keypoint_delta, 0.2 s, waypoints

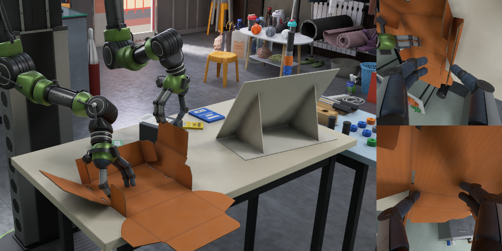R -170 732 1276, 40 91 -12, 38 -5 92, 76, tips 0 -47 146, 12 47 146, -12 46 147. L -41 585 1459, -17 89 -42, 71 41 57, 44, tips 0 31 145, 12 -31 146, -12 -30 146. Base. Camera 1555, 1 38 92, 100 -3 0

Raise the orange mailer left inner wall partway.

R500509500496502498500501506t500498500i500502502m500500500 L549505542496498497502501502t500499500i500500500m500500500
